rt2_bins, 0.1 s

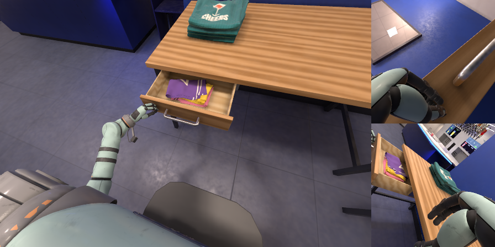R 484 -342 970, 16 17 -97, 67 71 24, 38, tips 13 14 105, 18 65 105, 3 65 105. L 466 328 734, 68 -39 -62, -53 31 -79, 1, tips 13 -32 105, 18 -47 106, 4 -46 105. Base. Head 20 48. Camera 188 26 1248, 43 23 -87, 33 -94 -8

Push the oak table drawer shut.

0 128 128 128 128 128 128 135 128 128 128 128 128 128 128 128 128 137 128 128 128 128 128 247 128 128 128 128 128 128 128 128 128 128 128 128 128 128
